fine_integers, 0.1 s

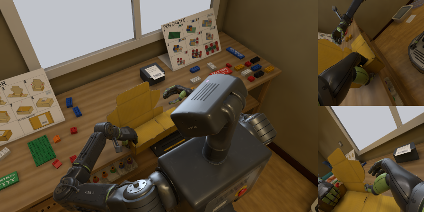R 558 -226 109, 1 96 -26, 97 6 24, 35, tips 15 22 124, 21 72 126, 4 72 125, -13 72 122, -27 74 109. L 457 66 30, 6 0 -100, 4 100 0, 3, tips 16 -39 123, 21 -58 125, 4 -57 124, -13 -55 120, -27 -55 109. Base. Camera -212 334 1082, 57 -37 -73, -55 -84 0
55835,-22597,10917,-12581,-16044,-12347,3496,1483,2179,12449,2089,7185,12557,394,7166,12543,-1290,7219,12174,-2725,7438,10894,45736,6632,2974,540,30768,3,298,1565,-3931,12308,2083,-5784,12502,422,-5674,12358,-1251,-5538,12021,-2713,-5478,10908,0,0,0

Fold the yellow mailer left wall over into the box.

55808,-22594,10919,-12582,-16069,-12353,3510,1496,2163,12453,2086,7192,12555,397,7184,12549,-1288,7145,12170,-2719,7457,10893,45762,6663,2774,537,30759,-24,0,1583,-6958,10791,1970,-3618,11409,475,-4606,11712,-1208,-5186,11861,-2706,-5441,10899,22,-6,0
